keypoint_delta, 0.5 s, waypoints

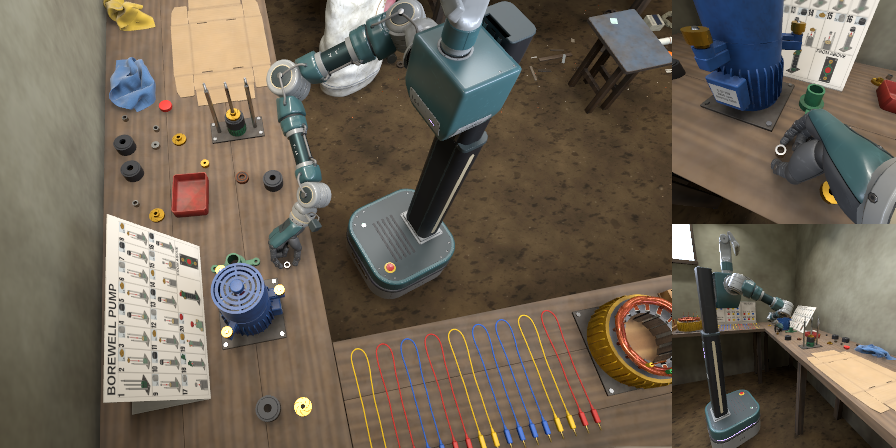R -104 1222 460, 12 86 -49, -97 1 -23, 13, tips 16 27 124, 15 67 125, 6 43 75, -10 40 66, -22 39 60. Base. Camera 2036, 2 90 43, 100 -3 0

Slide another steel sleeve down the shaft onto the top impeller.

R498500500488501497510501502t499509500i500494500m500500499r500499500l501501500 B500500500
